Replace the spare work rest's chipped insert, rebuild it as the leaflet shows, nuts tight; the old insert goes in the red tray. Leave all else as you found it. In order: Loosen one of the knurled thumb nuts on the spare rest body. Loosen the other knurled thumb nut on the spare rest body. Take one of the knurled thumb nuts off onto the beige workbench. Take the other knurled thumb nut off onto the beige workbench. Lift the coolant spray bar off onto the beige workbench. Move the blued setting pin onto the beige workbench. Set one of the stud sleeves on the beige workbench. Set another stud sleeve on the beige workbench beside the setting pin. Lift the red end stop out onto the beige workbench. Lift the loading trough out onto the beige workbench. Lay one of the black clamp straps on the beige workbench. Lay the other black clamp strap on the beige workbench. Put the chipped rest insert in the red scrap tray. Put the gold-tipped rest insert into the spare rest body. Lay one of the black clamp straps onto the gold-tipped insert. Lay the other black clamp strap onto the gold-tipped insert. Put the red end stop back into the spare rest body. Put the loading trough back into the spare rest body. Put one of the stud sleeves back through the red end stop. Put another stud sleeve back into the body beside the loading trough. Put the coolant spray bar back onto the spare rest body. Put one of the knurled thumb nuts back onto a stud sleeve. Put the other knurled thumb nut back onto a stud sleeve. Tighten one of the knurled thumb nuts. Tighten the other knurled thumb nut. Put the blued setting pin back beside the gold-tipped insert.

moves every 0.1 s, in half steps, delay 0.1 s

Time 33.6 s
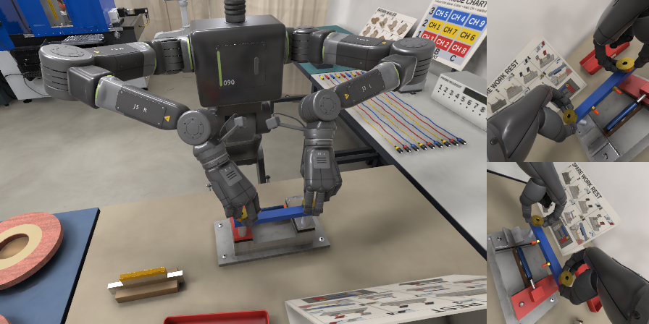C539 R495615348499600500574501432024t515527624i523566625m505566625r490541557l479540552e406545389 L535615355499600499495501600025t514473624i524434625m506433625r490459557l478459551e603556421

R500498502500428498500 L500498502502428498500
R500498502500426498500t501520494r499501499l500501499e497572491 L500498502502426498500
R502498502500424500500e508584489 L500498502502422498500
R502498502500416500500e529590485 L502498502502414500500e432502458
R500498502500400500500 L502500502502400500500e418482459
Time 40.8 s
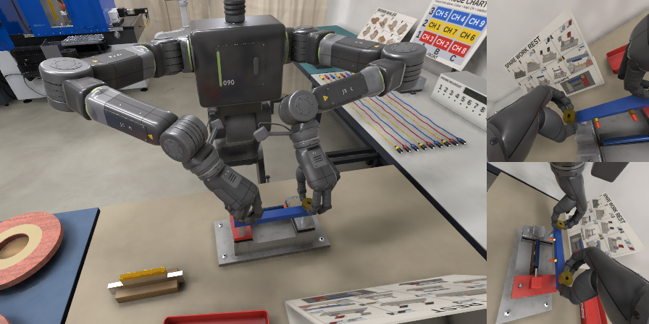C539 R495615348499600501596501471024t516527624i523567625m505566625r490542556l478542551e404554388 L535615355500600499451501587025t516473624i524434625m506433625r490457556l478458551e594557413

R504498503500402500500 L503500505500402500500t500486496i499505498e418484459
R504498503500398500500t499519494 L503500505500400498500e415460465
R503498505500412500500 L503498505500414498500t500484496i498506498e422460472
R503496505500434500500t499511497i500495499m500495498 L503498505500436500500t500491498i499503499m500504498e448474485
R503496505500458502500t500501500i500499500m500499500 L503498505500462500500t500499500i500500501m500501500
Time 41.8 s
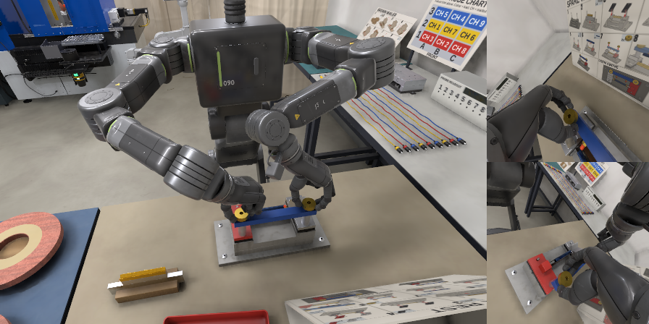C539 R495615348500600500581500559030t517524624i524569625m505568625r490542556l478542551e421567382 L535615355500600500401500513030t516476624i524432625m506431625r490457556l478458551e572550403

R500500502498584502500t500498499 L502498502500584502500i500497500
R499498504498598500500 L502498502500598502500i500498500m500498500r500501502l500501501e567478532
R501496504498594498500t499499500i500501500m500501500r500500503l501498502e439466522 L502498502500594500500t499500500r500502506l500502505
R502496502498588498500m501501500r500499504l501497503 L502498502500588500500r500501504l500502504
R502496502500582500500i500501500m501501500r500498507l501498505 L502496502500582502500i499499500r500503504l501501506
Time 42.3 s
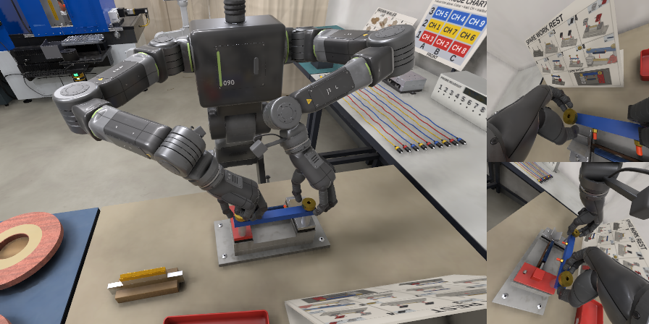C539 R495615348499600500600501496035t516521624i524571625m505571625r490542557l478541552e406563387 L535615355501600500431500573037t516480624i524428625m506427625r490458558l478459552e585546410

R502500502500580500500r500500504 L502500502500578502500r500502504
R502498502500576500500t499499500i500501500m500501500r500500504l500500503e502456500 L502498502500576502500l501500504e554502540
R501498504500578500500 L500498502500578502500
R502496502500584500500l500500502 L500498502500584502500r500500502e548498541
R502496500498590500500r500500502 L502498502500588502500r500499501e536494535
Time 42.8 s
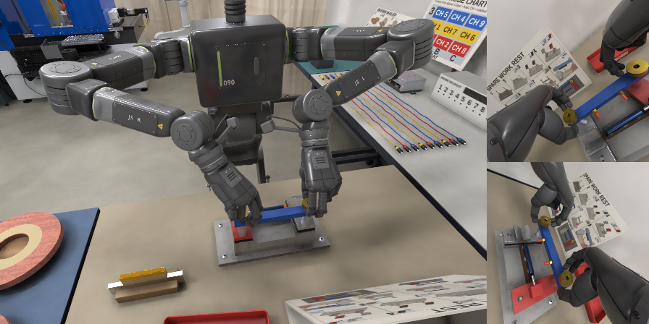C539 R495615348499600501574501433037t515521624i524573625m506573625r490541564l479539557e403553389 L535615355501600501495500600037t515479624i523427625m506427625r490461564l479461559e600546419

R502496500498586500500r500499501l500500502 L502498500500584502500r500499501
R500498502498578500500r500499501 L502496500500576502500
R500498502500572500500e558496482 L500496500500570502500r500500501
R500498502500572502500 L498496500500570502500
R500498502500574502500 L498498500500572500500e505568493
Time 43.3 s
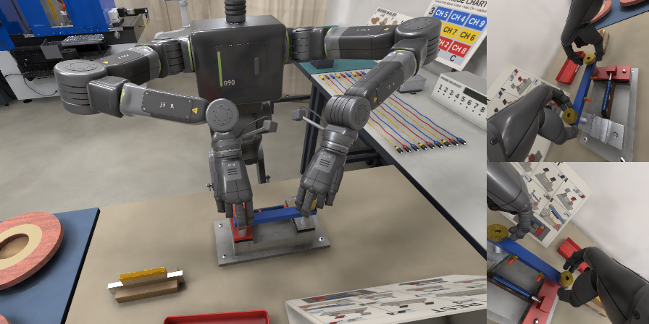C539 R495615348500600500513500401038t515520624i524573625m506573625r490540566l478539559e414552384 L535615355501600500560499580037t515479624i523427625m506427625r490460566l479461560e606547425

R500498502500574502500 L500498502498576500500e500588490
R500498502500580500500 L499498504500582502500e483594479
R500500502500594500500 L500498502500594502500
R497500504502602500500e588496495 L498498502500602500500
R497500504502590502500e581488500 L498498502498592500500
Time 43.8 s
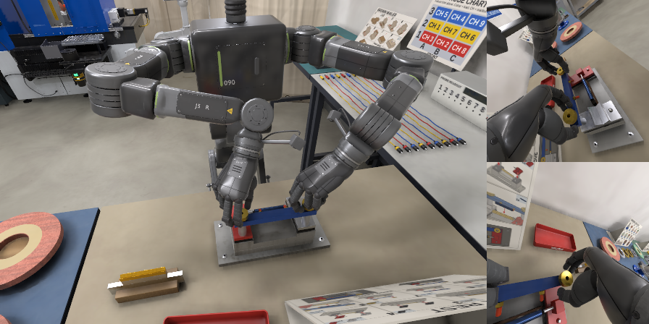C539 R496615348500600500446500416038t515520624i524573625m506573625r490540566l478539560e432553381 L536615355500600500597500523037t515479624i523427625m506427625r490460566l479461560e603565421

R498496502500570502500t500503500i500498500m500497500e566482504 L495498503498572500500t500496500i500502500m500503500
R499498504500544500500t500504500i500492500m500496500 L497498504500546500500t500495500i500504500m500504500
R497496504500524500500t500504500i500496500m500496500 L497496504500524498500t500495500m500504500
R497496504500510500500t500504500i500496500m500496500 L498496502500510498500t500496500i500504500m500504500
Rt500503500i500501500m500495500 Lt500501500i500504500m500504500
